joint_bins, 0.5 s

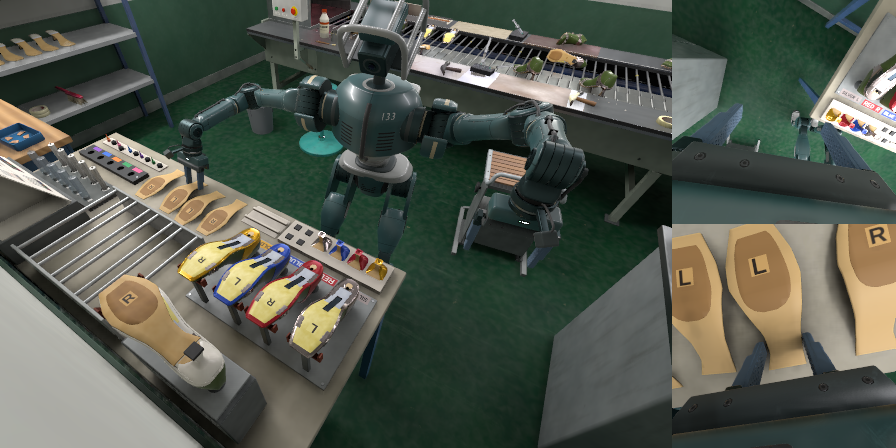R joints 122 114 -122 101 77 -74 1, 309 -601 819, 27 -5 -96, -20 -98 0, 52. L joints 133 38 -128 52 121 -103 6, 535 393 1127, 0 0 -100, 0 -100 0, 110. Torso joints 317. Base. Camera 1029 218 1620, -65 -22 -72, -35 94 3

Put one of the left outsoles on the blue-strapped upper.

136 119 167 150 136 82 150 93 128 128 128 128 128 128 128 255 128 128 128 128
